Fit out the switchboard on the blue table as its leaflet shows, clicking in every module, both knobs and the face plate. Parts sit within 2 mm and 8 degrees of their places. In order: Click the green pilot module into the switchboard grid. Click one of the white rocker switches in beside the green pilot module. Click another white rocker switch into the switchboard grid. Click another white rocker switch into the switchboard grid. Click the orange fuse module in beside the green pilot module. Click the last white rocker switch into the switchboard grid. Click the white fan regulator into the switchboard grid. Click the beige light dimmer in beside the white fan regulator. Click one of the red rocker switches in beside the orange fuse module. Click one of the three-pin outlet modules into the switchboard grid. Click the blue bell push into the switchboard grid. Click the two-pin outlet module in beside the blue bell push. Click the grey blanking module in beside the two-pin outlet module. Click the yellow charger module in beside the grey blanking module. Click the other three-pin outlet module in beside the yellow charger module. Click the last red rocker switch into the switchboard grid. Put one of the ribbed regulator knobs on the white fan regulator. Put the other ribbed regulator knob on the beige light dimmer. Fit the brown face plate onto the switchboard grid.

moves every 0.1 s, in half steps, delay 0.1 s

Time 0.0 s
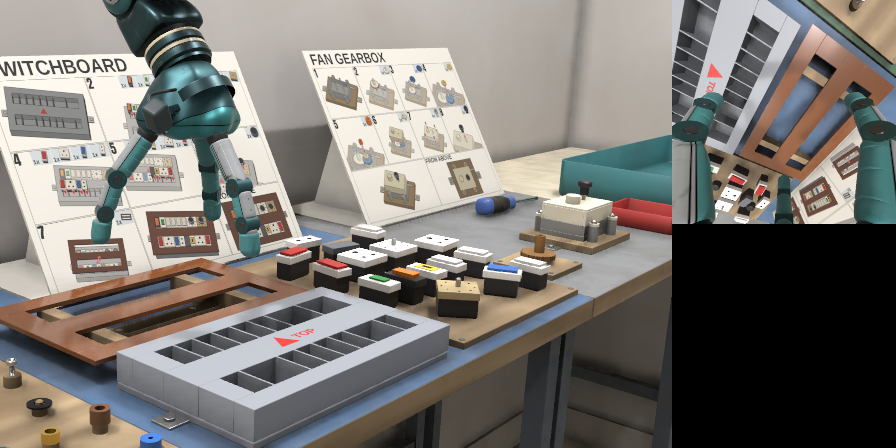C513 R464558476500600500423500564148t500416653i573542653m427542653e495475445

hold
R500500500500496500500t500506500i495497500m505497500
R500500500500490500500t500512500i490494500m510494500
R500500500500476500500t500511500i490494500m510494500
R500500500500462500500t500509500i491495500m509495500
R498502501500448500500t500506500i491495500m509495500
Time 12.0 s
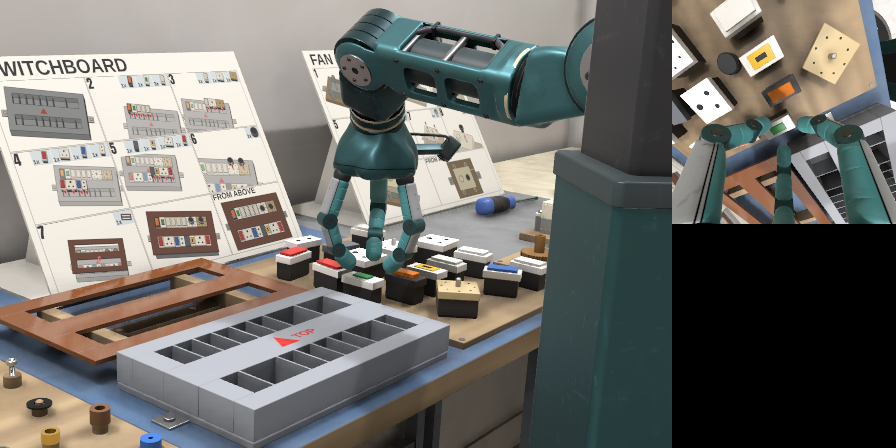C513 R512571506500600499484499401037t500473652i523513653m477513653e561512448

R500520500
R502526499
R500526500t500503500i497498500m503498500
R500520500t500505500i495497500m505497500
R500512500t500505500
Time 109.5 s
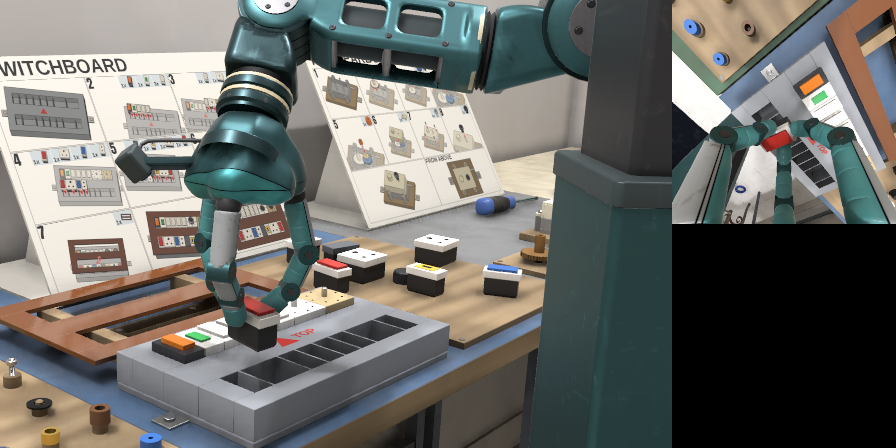C513 R481566436500600501522499598022t500481652i515509651m482510651e551504448

R495508480m513488492
Ri489493494m513488492
R500500500i489493494m513488492
R500500500i489493494m513488492
Ri489493494m513488492
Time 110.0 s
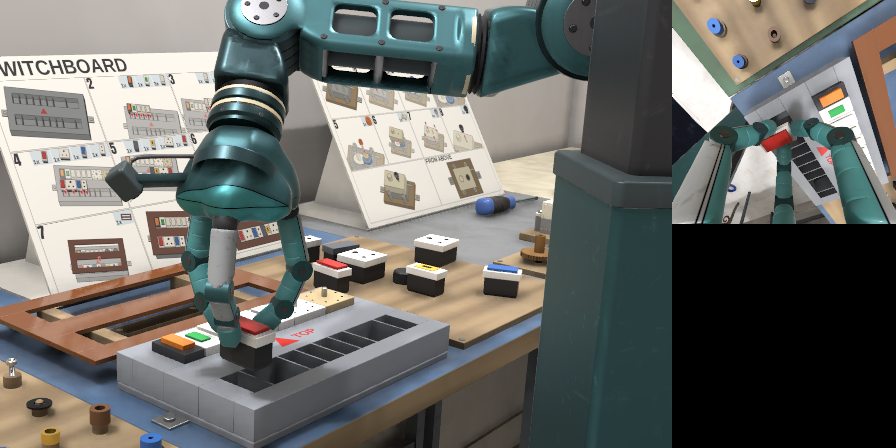C513 R481567433500600500518500598022t500481652i515509651m482510651e550504447

Ri489493494m513488492
Rt499513494i489493494m513488492
Ri489493494m513488492
Ri489493494m513488492
Ri490493494m513488492
Ri490493494m513488492
R500506500496498497500i490493494m513487492
R501512502494496496500m513487492
R499516503m513487492
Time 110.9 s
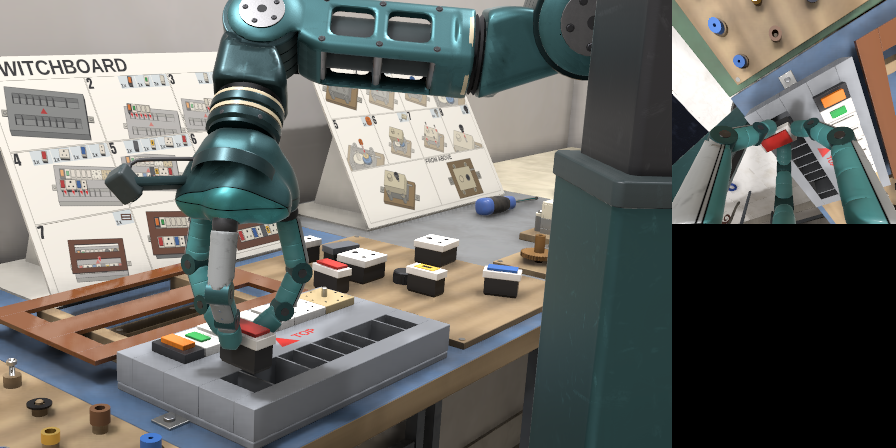C513 R481567433501600498517501599022t500481652i515509651m482510651e549504447

R499520503i490493495m513487492
R500520500t499514493i490493495m513487492
R502518499t499514493i490493495m513487492
R500516500i490493495m513487492
R500516500t499513494i490493495m513487492
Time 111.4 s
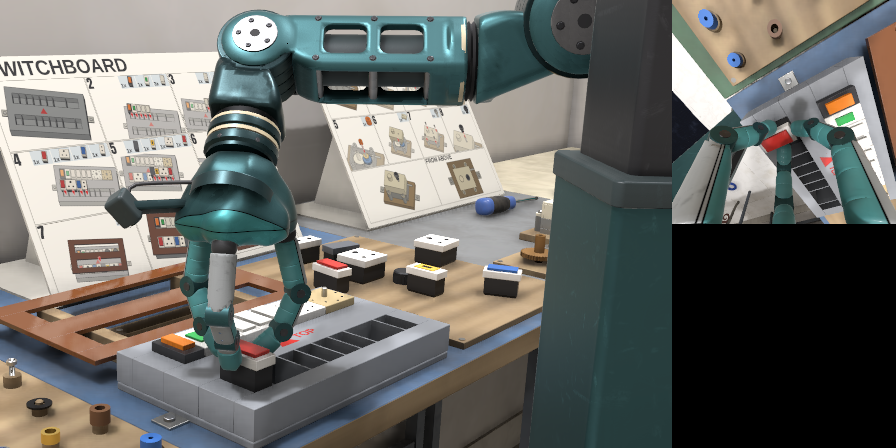C513 R481572433501600497516502599022t500481652i515509651m482510651e548503448

R500512500t499513494i490493495m513487492
Rt499512494i490493495m512487492
Rt499513494i490493495m513487492
Rt499513494i490493495m513487492
Rt499510495i493495496m510490494
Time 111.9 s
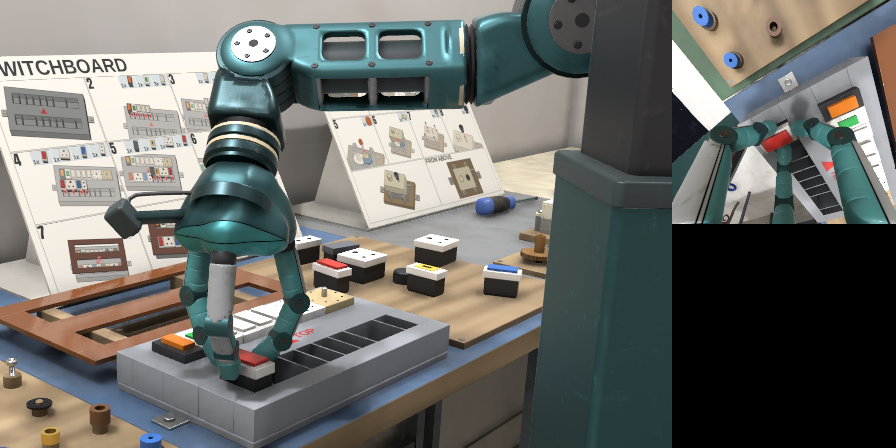C513 R481574433501600497516503599022t500481652i515509651m482510651e547503448

Rt500503499i497498499m503496499
Rt500499500i501500500m499500500
Rt500499500i501501500
Rt500499500i502501500m499501500
Rt500498500i502501500m498501500
Rt500497500i502501500m498501500
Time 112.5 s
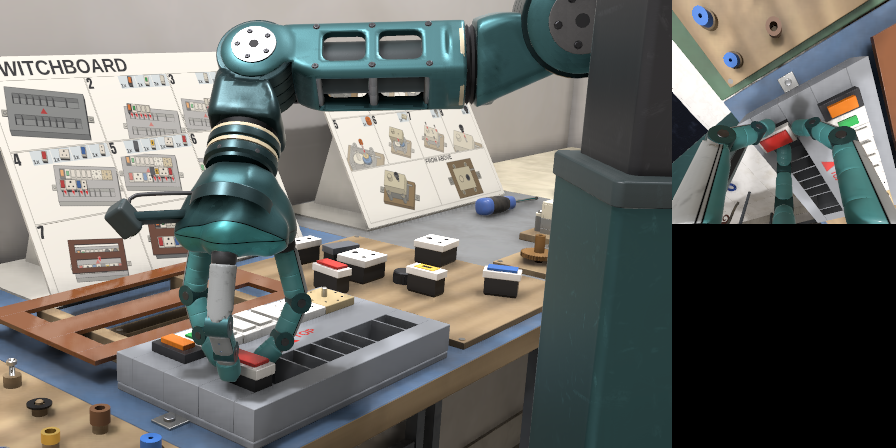C513 R481574433501600497516502599026t500479652i517510652m481511652e547503448

hold
R500500500t500498500i503502500
hold
R500498500t500499500
R500482500i502501501m499501501
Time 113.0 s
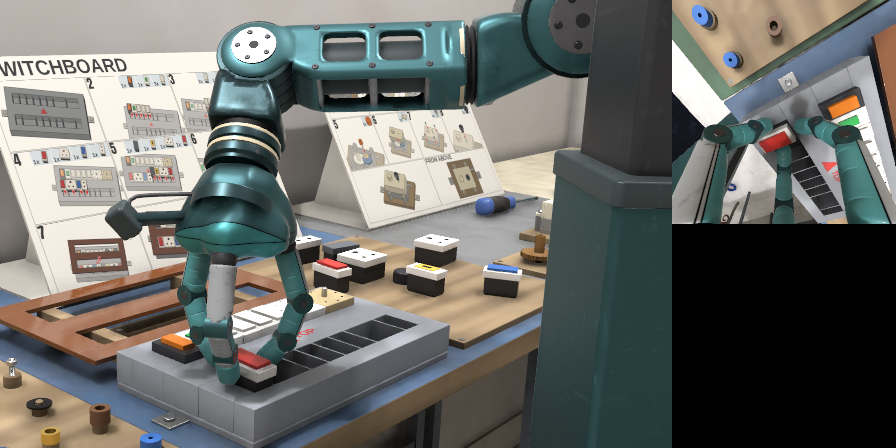C513 R481574433501600497516502599032t500476652i520512652m479512652e547503448

R500466500t500502501i499499501m501499501
R502468499503500501500t500504500i497498500m503498500
R505480496505500502500t500505500i496497500m505497500
R506490495t500506500i496497500m505497500
R506494495t500505500i496498500m504498500
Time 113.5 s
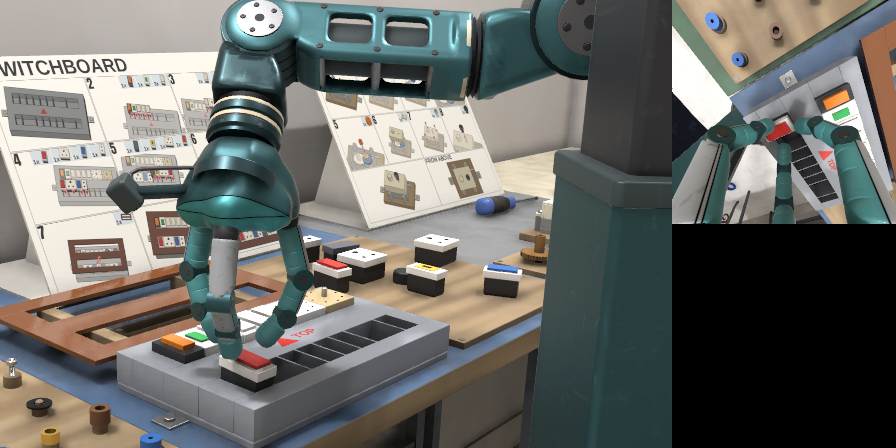C513 R481568433500600499516500599025t500480652i518511652m482511652e550504447

R506498495t500505500i496497500m505497500
R505500496t500505500i496497500m505497500
R504502498t500505500i496497500m505497500
R504504498t500505500i495497500m505497500
R504506498t500505500i495497500m505497500
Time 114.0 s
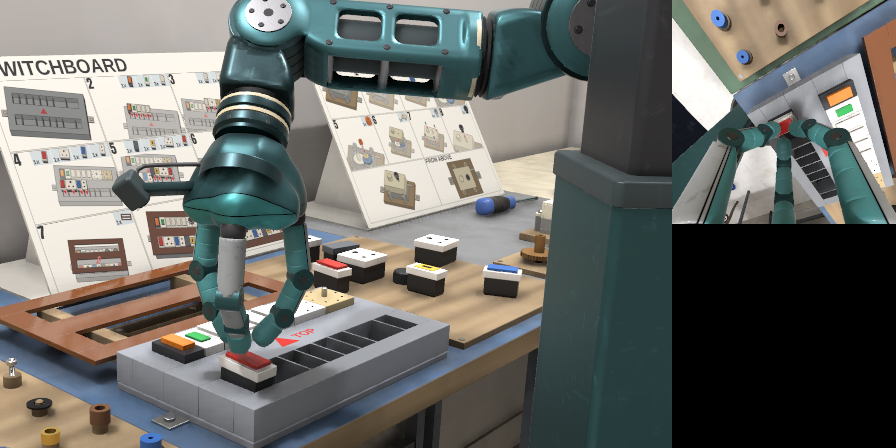C513 R483568432501600500516500599010t500488653i512507653m489507653e551504447

R501506497t500505500i495497500m505497500
R499510498t500505500i495497500m505497500
R500512500t500504500i495497500
R501514502t500505498i494497497m507496497
R501516502t500506497i493496496m508496496
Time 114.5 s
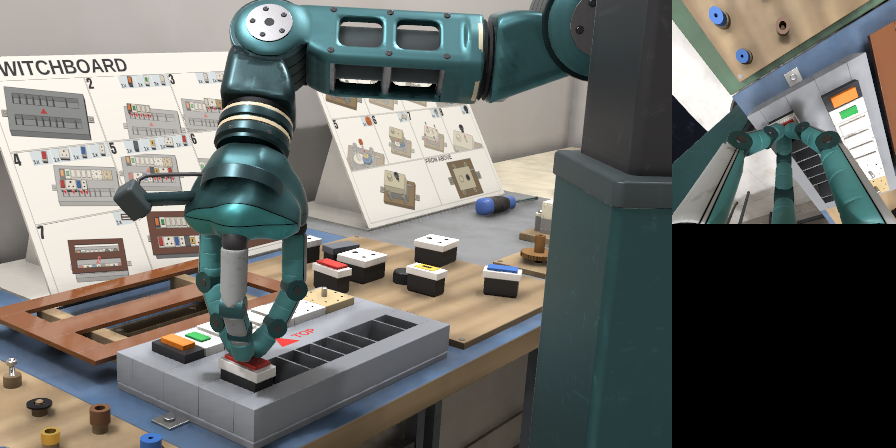C513 R483570431500600500516500599000t500492654i508504654m493504654e551504447

R500524500m507496496
R500530500t500515492i483490488m518490488
R500526500t500524485i472484477m529483477
Rt500528481i467481471m533481470
Rm533481471
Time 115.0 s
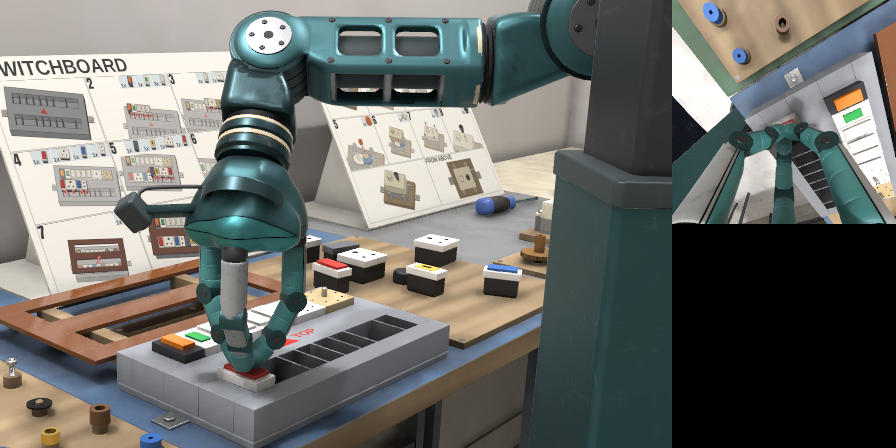C513 R483572431500600499516501599000t500494653i506503652m494503653e550504447

hold
Rt500526482i469482473m532482472
R499506503t500513490i481489484m519489484
R500490504t500487498i507504497m493504497
R503470510502502499500t500475500i527515500m473515500
R505456520501506502500t500470502i528516502m472516502
